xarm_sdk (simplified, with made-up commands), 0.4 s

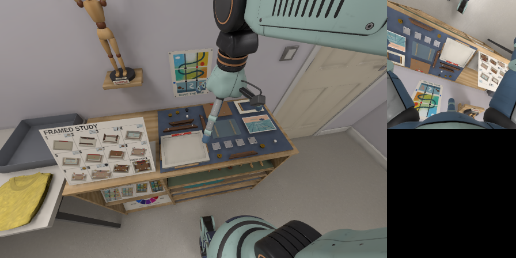R 329 106 429, 0 0 -100, 0 100 0, 142, tips 0 -109 127, 95 55 129, -95 55 129. Base. Camera 43 205 737, 61 -4 -79, -7 -100 0
arm.set_servo_cartesian([328.5, 105.6, 428.9, -179.9, 0.2, -180.0])
arm.set_gripper_position(850)
arm.move_thumb(0.0, -109.0, 127.1)
arm.move_index(95.4, 55.0, 128.9)
arm.move_middle(-95.4, 54.9, 128.9)
base.move(0.0, 0.0, 0.0)

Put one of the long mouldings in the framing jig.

arm.set_servo_cartesian([329.1, 105.6, 429.1, -180.0, 0.0, -180.0])
arm.move_thumb(0.0, -109.2, 126.8)
arm.move_index(95.6, 55.2, 128.6)
arm.move_middle(-95.6, 55.2, 128.6)
base.move(52.5, -56.3, 3.9)
